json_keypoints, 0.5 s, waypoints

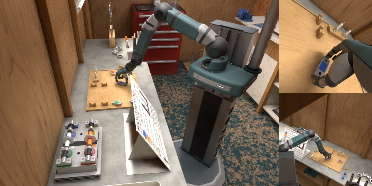R 225 -561 29, -6 -2 -100, 34 -94 0, 37, tips 16 12 125, 16 82 125, 7 44 63. Base. Camera 1075 394 846, -60 -55 -58, -69 73 2
{"arm": {"points": [231.4, -557.9, 148.9, 215.1, -534.1, 29.0, 234.3, -587.3, 29.2], "thumb": [15.8, 11.7, 124.6], "index": [15.6, 82.3, 125.2], "middle": [6.6, 44.2, 63.2]}, "base": [0.0, 0.0, 0.000]}

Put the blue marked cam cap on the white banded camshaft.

{"arm": {"points": [298.6, -539.7, 211.1, 282.6, -525.4, 91.2, 301.1, -562.0, 91.4], "thumb": [16.1, 19.3, 123.4], "index": [16.1, 74.6, 124.7], "middle": [6.7, 44.3, 63.2]}}
